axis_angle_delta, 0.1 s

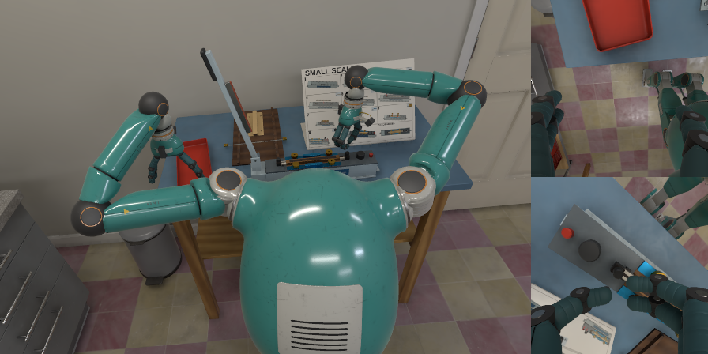R 406 -109 116, -6 5 -100, -75 65 8, 14, tips 0 -16 129, 12 15 131, -12 15 131. L 183 404 173, 0 0 -100, 0 -100 0, 126, tips 0 75 145, 12 -74 147, -12 -74 147. Base. Camera -554 28 826, 74 11 -66, 8 -99 -8

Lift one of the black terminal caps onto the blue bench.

right position: 0.0 0.0 -0.2; rotation: 0.79 -0.49 -0.37 0.1; gripper: 1.4; thumb: 0.0 0.1 0.0; index: 0.0 0.0 0.0; middle: 0.0 0.0 0.0
left position: 0.0 0.0 0.0
base: 0.0 0.0 0.0
